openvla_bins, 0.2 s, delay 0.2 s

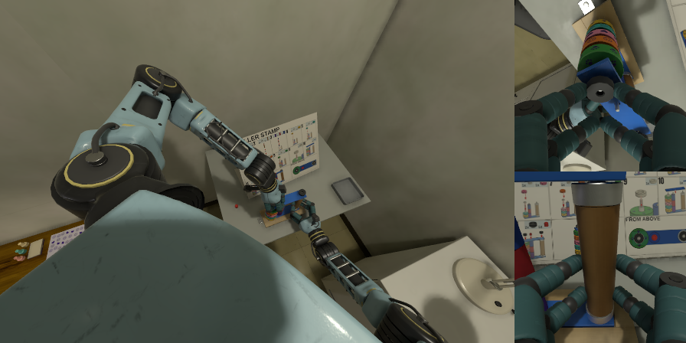R 178 141 755, -34 -71 61, 94 -29 19, 25, tips 19 -22 130, 19 20 130, -19 19 129, -19 -20 130. L 77 115 638, 31 55 78, 17 -84 52, 21, tips 19 18 131, 19 -19 131, -19 -8 127, -19 8 127. Base. Head 39 58. Camera 787, 0 -53 -85

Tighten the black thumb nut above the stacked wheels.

128 128 128 128 128 128 22 128 128 128 128 128 128 128 128 128 128 128 128 123 130 126 128 171 199 15 128 131 129 128 124 130 128 127 129 128 130 129 128 128 128 128 128
